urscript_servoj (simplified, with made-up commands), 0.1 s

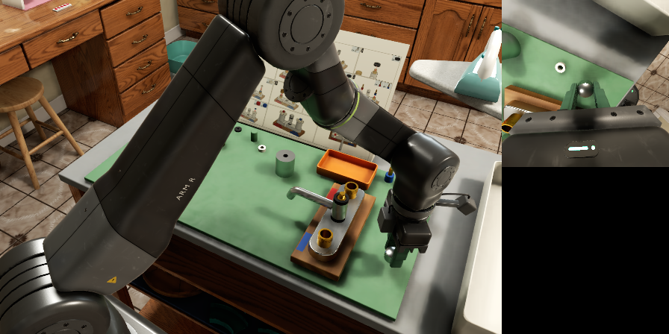R joints 27 53 77 0 50 30, 528 -312 54, 0 1 -100, -84 -54 0, 29. Torso joints 491. Base. Camera -39 -360 715, 63 41 -66, 55 -84 0
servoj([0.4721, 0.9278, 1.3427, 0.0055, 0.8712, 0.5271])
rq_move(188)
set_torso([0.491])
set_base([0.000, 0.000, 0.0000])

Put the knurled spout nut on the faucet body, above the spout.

servoj([0.4356, 0.8472, 1.3551, 0.0058, 0.9404, 0.4384])
rq_move(255)
set_base([0.000, 0.000, 0.0002])
